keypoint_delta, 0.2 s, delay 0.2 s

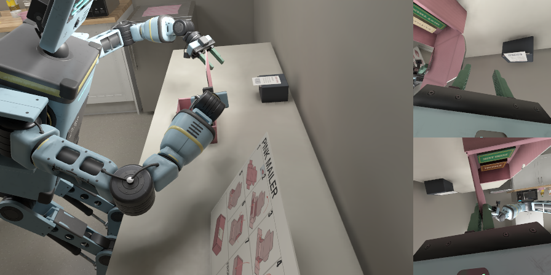R -35 526 985, 0 37 93, -100 7 -3, 5. L -9 520 1266, 59 57 -56, 71 -5 70, 50. Base. Camera 1537, -5 57 82, 100 9 0

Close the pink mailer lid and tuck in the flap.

R500500500495501500506500501 L475502485502500504505500502 B500500500
